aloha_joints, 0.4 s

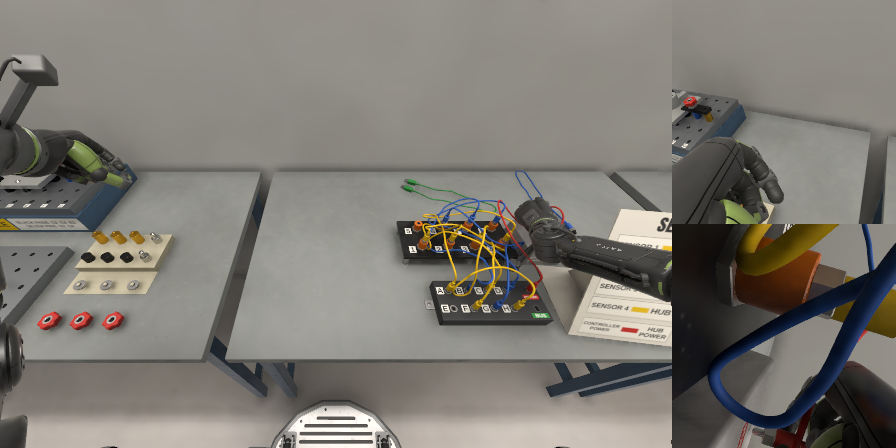R joints 74 61 -113 71 -13 -38 52, 600 -584 85, 35 -84 -41, 93 38 1, 2, tips 17 34 106, 18 57 108, 6 46 62, -10 43 55, -22 42 50. L joints 37 50 7 122 48 -110 67, 465 364 339, 30 -36 -89, -76 -65 0, 11, tips 17 -29 106, 17 -66 107, 7 -44 74, -10 -40 66, -21 -39 59. Torso joints 452. Base. Head 0 48. Camera 102 0 619, 67 0 -75, 0 -100 0
[0.651, 0.869, 0.114, 2.131, 0.832, -1.917, 1.161, 0.12, 0.017, -0.029, 0.106, 0.017, -0.066, 0.107, 0.007, -0.044, 0.074, -0.010, -0.040, 0.066, -0.021, -0.039, 0.059, 1.289, 1.061, -1.964, 1.240, -0.231, -0.667, 0.912, 0.02, 0.017, 0.034, 0.106, 0.018, 0.057, 0.108, 0.006, 0.046, 0.062, -0.010, 0.043, 0.055, -0.022, 0.042, 0.050, 0.452, 0.000, 0.000, 0.000, 0.000, 0.839]

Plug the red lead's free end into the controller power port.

[0.650, 0.869, 0.113, 2.131, 0.831, -1.916, 1.161, 0.12, 0.017, -0.029, 0.106, 0.017, -0.066, 0.107, 0.007, -0.044, 0.074, -0.010, -0.040, 0.065, -0.022, -0.039, 0.059, 1.281, 1.056, -1.962, 1.231, -0.239, -0.665, 0.920, 0.00, 0.018, 0.042, 0.103, 0.020, 0.049, 0.104, 0.006, 0.046, 0.062, -0.010, 0.043, 0.056, -0.022, 0.042, 0.050, 0.452, 0.000, 0.000, 0.000, -0.001, 0.837]
